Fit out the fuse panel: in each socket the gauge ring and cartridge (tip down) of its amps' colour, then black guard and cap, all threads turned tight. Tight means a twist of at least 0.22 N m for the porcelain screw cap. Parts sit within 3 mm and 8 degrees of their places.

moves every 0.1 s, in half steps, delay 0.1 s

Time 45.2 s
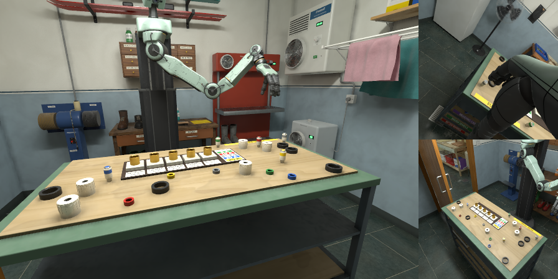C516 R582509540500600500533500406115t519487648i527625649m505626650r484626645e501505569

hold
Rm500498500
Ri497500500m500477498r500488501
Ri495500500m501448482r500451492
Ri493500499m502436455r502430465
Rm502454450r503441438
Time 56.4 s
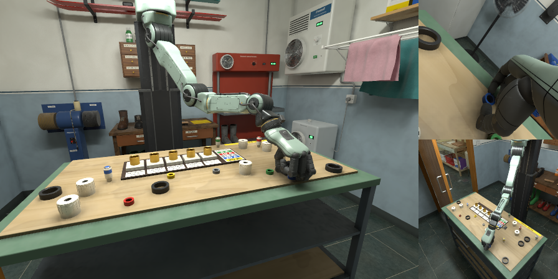C516 R561568391503600495552494415012t522534629i524577630m508552590r487548580e480507480

Rt500498500i499500500
Rt500500499i500499499m500500499r500500499
Rt501503498i501497498m500500496r500500496
Rt500505498i501495497
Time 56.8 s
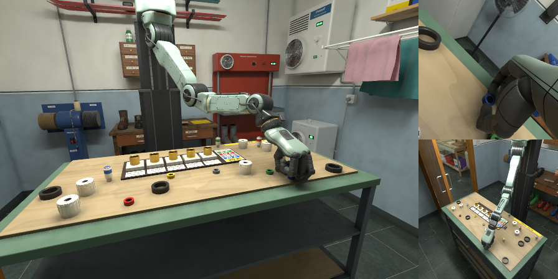C516 R561568391503600495552494415011t522534628i524575630m508552589r487548579e480507480

R500496500i501496498m500500496r500500496
R497484501t500504499i501494498m500500496r500500497
R496470502m500500496r500500497
R486450508m500500496r500501497
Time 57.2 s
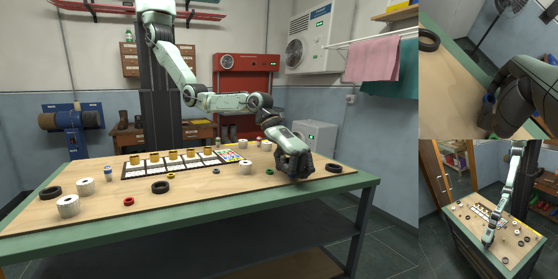C516 R560566391503600495552494415009t523536628i524575630m508552583r487548574e480507480

R474434517m500500496r500501497
R456440528
R442454536m500500497r500501497
R433472544502498501500
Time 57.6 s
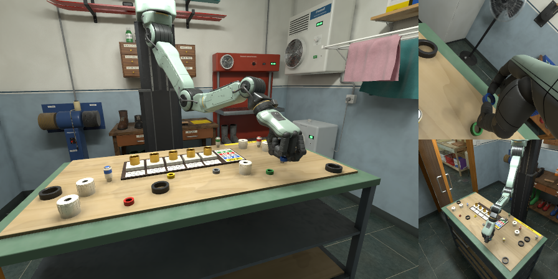C516 R553553396503600495552494415008t523536628i524574630m508553579r487550571e476513484

R424484551m500501498r500501498
R417494551
R416500553m500501499r500501499
R415502555502498501500
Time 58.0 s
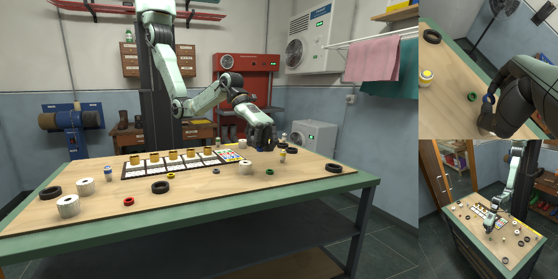C516 R536550407504600495553493415009t523536628i524574630m508553577r486551568e464523493

R416502553
R416502553
R416502553502498501500
R418504554
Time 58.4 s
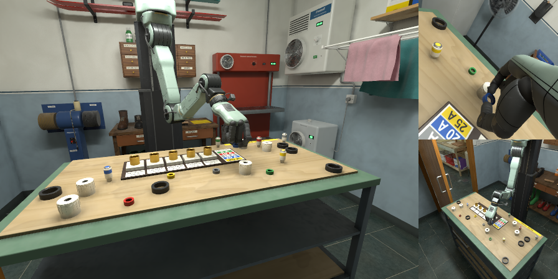C516 R518550419504600495554493416009t523536628i524574630m508554576r486551568e451531505

R418504554
R422506550
R430510545
R449512533
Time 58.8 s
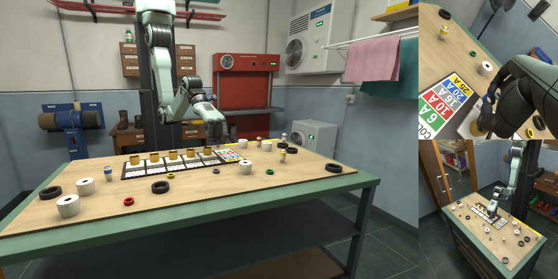C516 R500551430504600494554493416009t523536628i524574630m508554576r486551568e439536519

R470514520
R486510508
hold
R501500498501500503500
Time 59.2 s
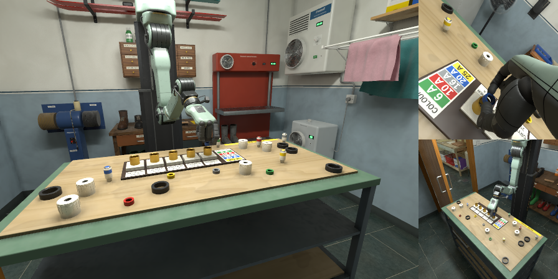C516 R494553434504600495554494416009t523536628i524574630m508554576r486551568e434537526

hold
R500500500
R499506502503500499500
R497512501506500501500
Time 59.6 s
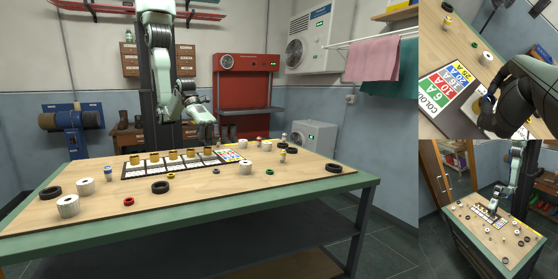C516 R494553434503600495554495416009t523536628i524574630m508554576r486551568e435537525

R498514499506500501500
R499512497
R498508499
hold
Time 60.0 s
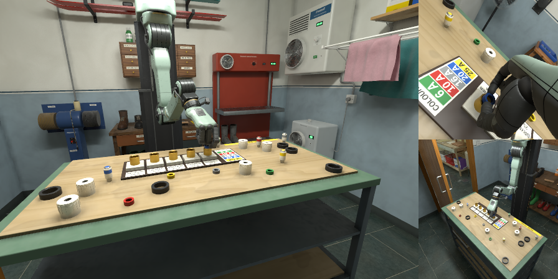C516 R494556434502600499554498416009t523536628i524574630m508554576r486551568e435537525

hold
hold
R502500501500502500500t500501499i500497499
R500500500500504500500t500499500i500501500
R500500500500506500500
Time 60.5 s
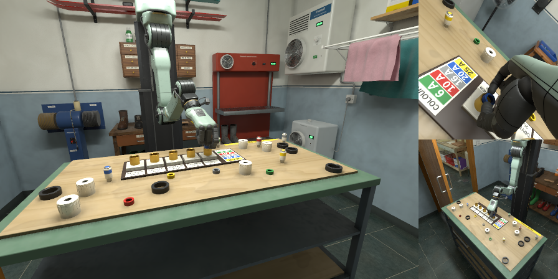C516 R494556434502600499554498416009t523536628i524575630m508554576r486551568e435537525

Rt500499500i500501500
R500500500500504500500t500499500i500501500
Rt500498500i500502500
Rt500494502i499506500m500499502r500499502
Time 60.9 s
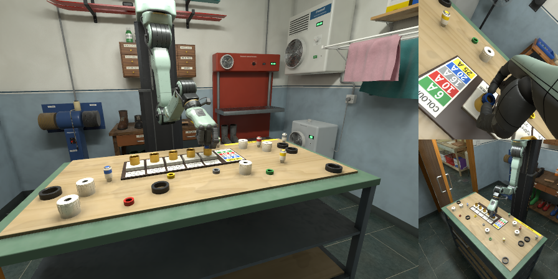C516 R494556434502600499551498414012t523534628i524576631m508554576r486551568e435537525

Rt500496500m500499507r500498506
Ri499503500r500499506
R501500498i500501500m500500507r500499507
R503490490t499497500i499504500m500500507r500499506
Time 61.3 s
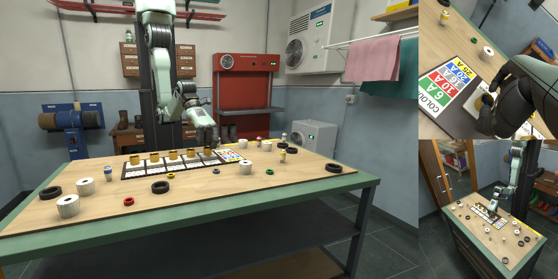C516 R494556434502600499550498414018t523530629i523582631m508553582r487550573e435537525

R505482475500498500500r500499505
R512484447500490500500
R520490422498482499500t500499500m500500501
R524500407496476500500m500500501
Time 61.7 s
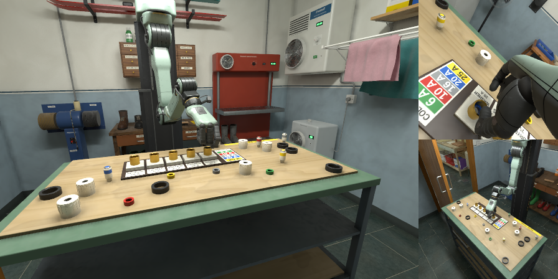C516 R495553428502600499553498415023t522527629i522586631m508553589r487549579e438536519

R523510405496472500500
R521524417497474498500
R515534435497480498500
R509534461497490498500
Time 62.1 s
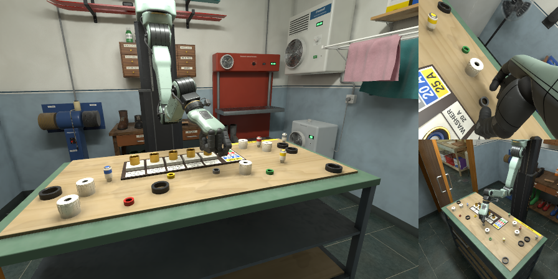C516 R500556408503600497569496427023t522527629i522586631m508553590r487549579e444531501

R504528486
R501518498
hold
hold
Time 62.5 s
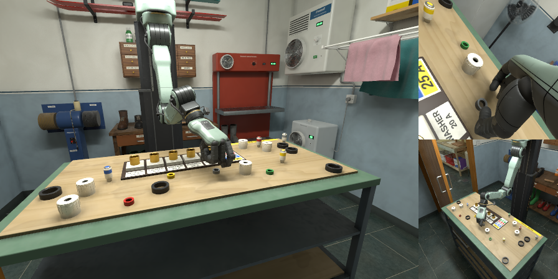C516 R502562402504600497572495431023t522527629i522586631m508553590r487549579e444530498

hold
R499514502t500502500i500498500
R501528503i500498499
R501530503t501504499i501496498m500500497r500500498
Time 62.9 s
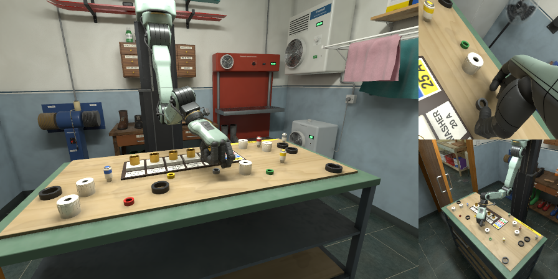C516 R502563402504600496572495431023t522527629i522586631m508553590r487549579e444531499

R499522502t500499500i500499500m500500501r500500501
Rt500501500i500498500m500500499r500499500
R500504500t500499501i500501501m500500501r500500501
R500502500t500501500i500499500
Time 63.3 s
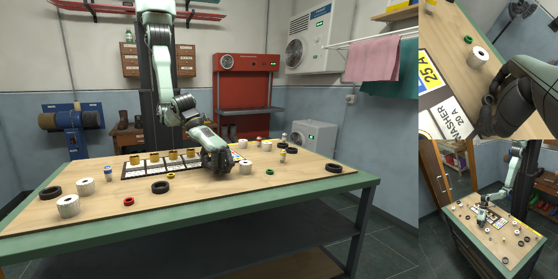C516 R502568403504600496572495431019t522529628i523583630m508552589r487548580e443531500

Rt499500500i500501500m500500501
Rt500501500i500499500
Rt500504500i501496500
Rt500505500
Ri500496500
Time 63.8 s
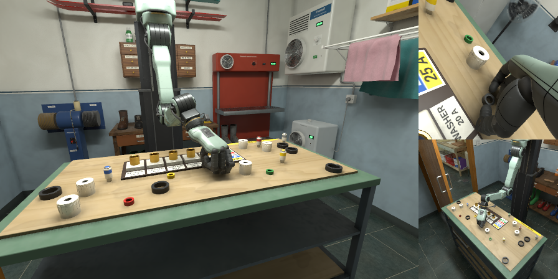C516 R502568403504600496572495431016t522532629i523580630m508552590r487548580e443531500

Ri500496500
Rt500501500i500496500
Rt500502500i500496500
Rt500498500i500500501
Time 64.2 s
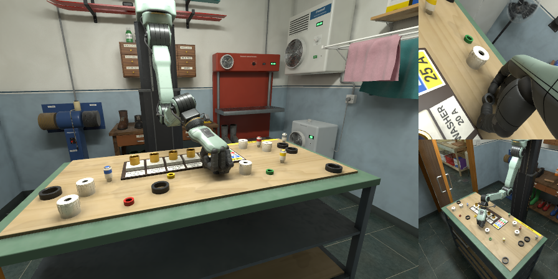C516 R502568403504600496572495431010t522535629i524576630m508552590r487548580e443531500

Rt500501499i500499499m500500499r500500499
Rt501503498i501496498m500500496r500500496
R500498500t501505498i501495497
R498484499i501496498m500500496r500500496
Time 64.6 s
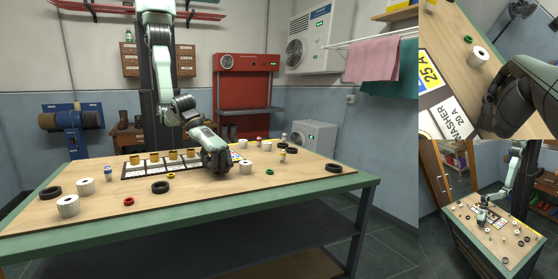C516 R502568403504600496572495431009t522535628i524575630m508553587r487549577e443531500

R496468500t500505499i501495499m500500496r500500497
R482446503500502500500m500500496r500500497
R467432504500506500500m500500496r500501497
R445438507500516500500t501506498i501494498m500500496r500501497
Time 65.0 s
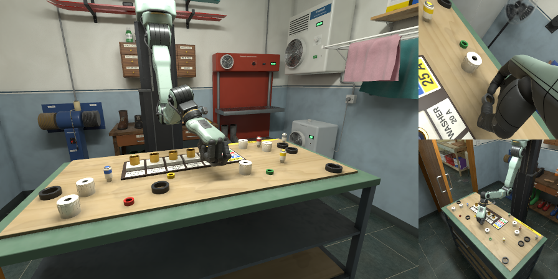C516 R499559403504600496571494430008t522536628i524574630m508553582r487549573e443531500

R425454510502526501500
R418472510502530501500m500500497r500501497
R416486509502534501500
R415496511502534501500m500501498r500501498
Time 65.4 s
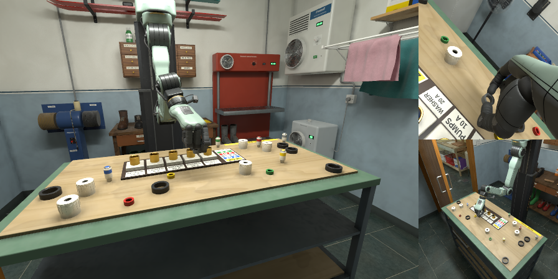C516 R483550405504600495556494417008t522536629i524574631m508553578r486550569e439532503

R415500511500534500500
R413502510499534502500m500501499r500501499
R413502510501534503500
R415500511501534503500
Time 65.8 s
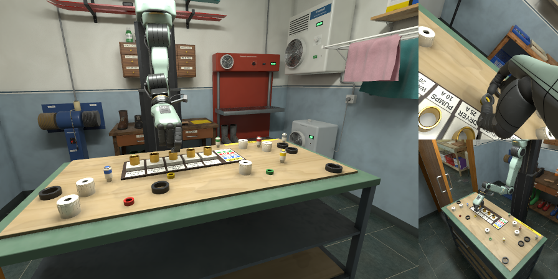C516 R464550407503600494532494406009t522536629i524574631m508554576r486551568e435535511

R415500511501534503500
R412504511502534501500
R409504509500532500500
R411508510499522502500
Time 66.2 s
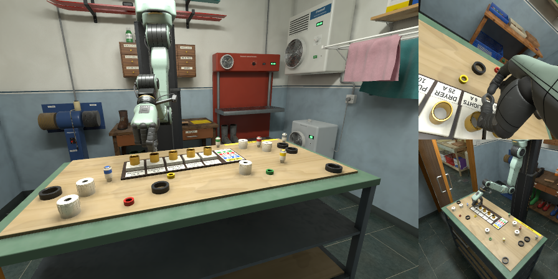C516 R445550410501600495507495400009t522536629i524574631m508554576r486551568e432536517

R422510510501510503500
R448512507501504503500
R470512503
R487508502
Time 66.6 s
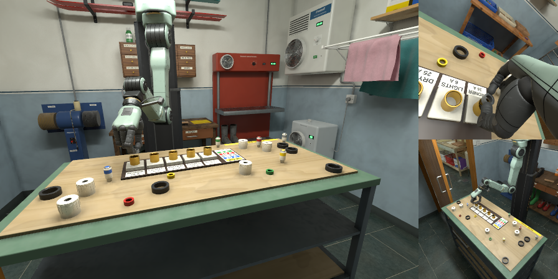C516 R430552411500600494500494400009t522536629i524574631m508554576r486551568e430536520

hold
hold
R500506500
R498512499
R498514499
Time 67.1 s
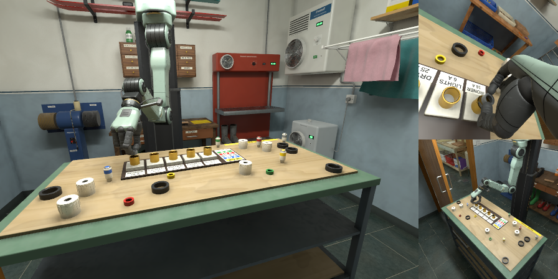C516 R429553411500600494500494400009t522536629i524574631m508554576r486551568e430537521

R501510498
R502506501
hold
R500500500
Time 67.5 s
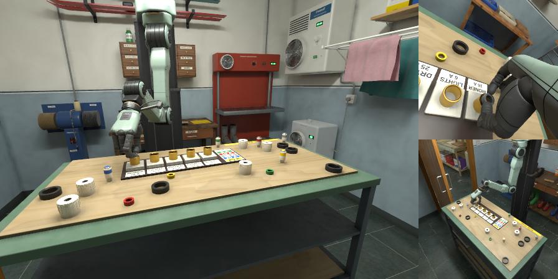C516 R429556411500600494500494400009t522536629i524574631m508554576r486551568e430537522

hold
Rt500504498i500495498
R500500500500502500500t500502499i500498499
R500500500500504500500t500499500i500501500
R500500500500504500500
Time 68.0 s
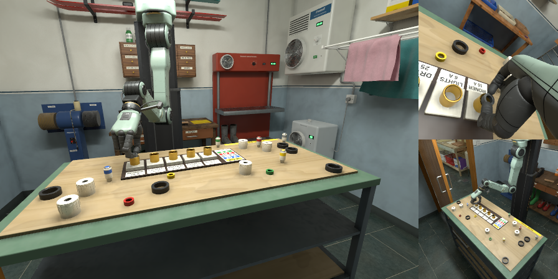C516 R429556411500600494499494400009t522536629i524575631m508554576r486551568e430537522

R500500500500504500500t500499500i500501500
R500500500500504500500t500499500
R500500500500504500500t500496500i500503500
Rt500493501i499506499m500499504r500499503
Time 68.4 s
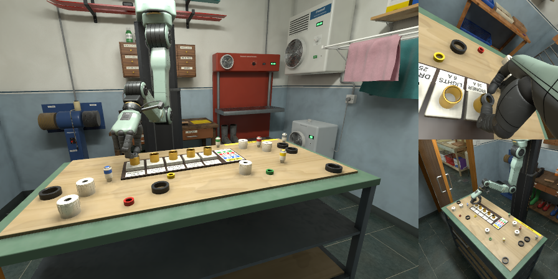C516 R429556411500600494496494400012t522534629i524576631m508554576r486551568e430537522

Rt500496500m500500507r500498507
Rt500499500m500500507r500497508
Rt500502499m500500507r500498507
R501498498t500499500i500502500m500499506r500499505
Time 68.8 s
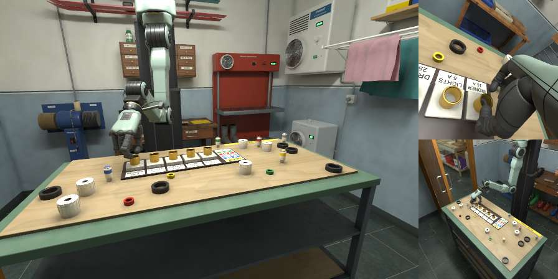C516 R429556411500600494495494400019t522530629i523582630m508553583r487549575e430537522

R504492489t500497500i499504500m500499505
R508486475r500500502
R514484448
R520488426500496500500
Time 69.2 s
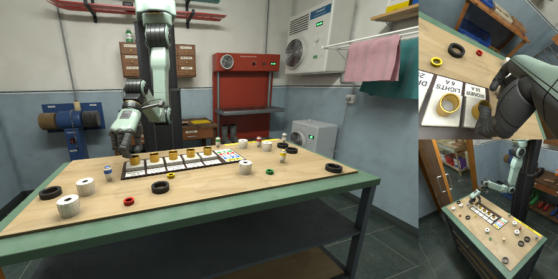C516 R430554407500600494495494400023t522527629i522586630m508552589r487548579e430536519

R526492411500494500500
R528496405500492500500
R529498403498490499500
R528502405498490499500
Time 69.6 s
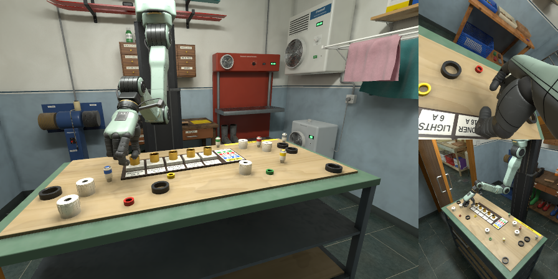C516 R436552387500600495500495400023t522527629i522586630m508552589r487548580e431532501

R528508405498490499500
R527514407497492501500
R524524419497494501500
R519532435
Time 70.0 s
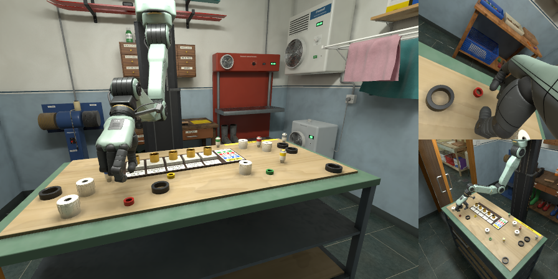C516 R442555366500600496507496400023t522527629i522586630m508552589r487548580e432524483

R510532462
R505526484
R502516497
R500506500498498499500
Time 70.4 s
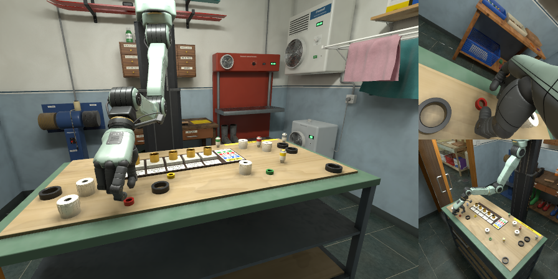C516 R444561359500600495508495400023t522527629i522586630m508552589r487548580e433520476

R499502502
hold
R500502500t500502500i500498500
R500514500t500501500i500499500
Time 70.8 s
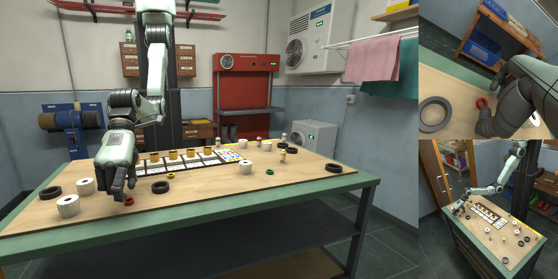C516 R444562359501600495509495401023t522527629i522586630m508552589r487548580e433520476

R500528500t500503499i500497499m500500498r500500498
R499528502t500501500i500498500m500500501r500500501
R499520502t500501500i500498500m499500500r500501500
R500510500i500500501m500500501r500500501
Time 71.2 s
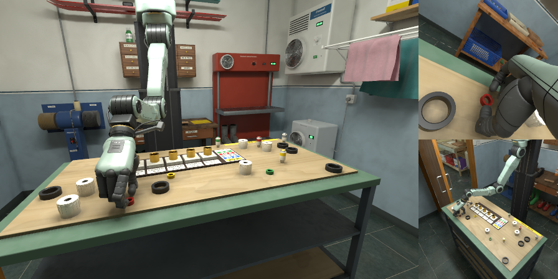C516 R444567359501600495509495400019t522529628i523583630m508552589r487548579e433521477

R500504500i500499500
Ri500500501
Ri500500501
Rt500501500i500498500
Rt500505500i501495499
Ri501494499
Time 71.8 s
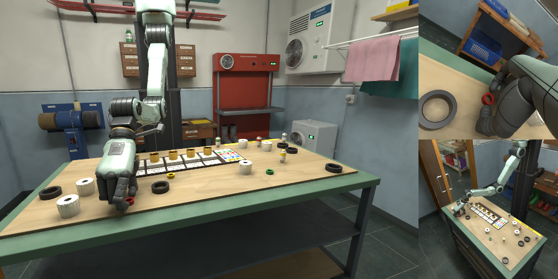C516 R444568359501600495509495401019t522530629i523583631m508552589r487548580e433521477

Ri501495500
Rt500502500i500495500
Ri500495500
Rt500498500i500499500
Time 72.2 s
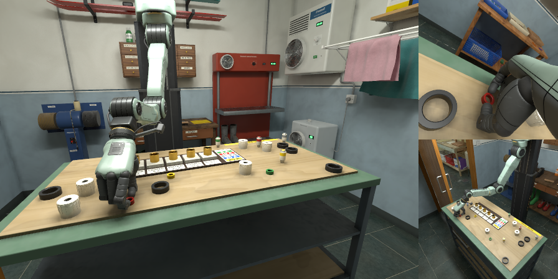C516 R444568359501600495509495401011t522534629i524576631m508552589r487548580e433521477

Rt500500499i500499499m500500499r500500499
Rt501503498i501497498m500500496r500500497
Rt501505498i501496498r500500496
R502496501m500500496
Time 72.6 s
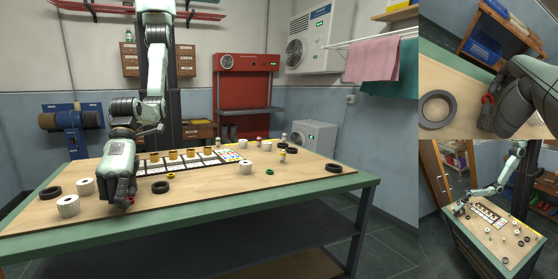C516 R444568359501600495509495401009t523535628i524574630m508552587r487548578e433521477

R502482501t500505499i501494498m500500496r500500497
R502464504m500500496r500500497
R510442519m500500496r500500497
R517430538500498500500t500505498i501494498m500500496r500501497
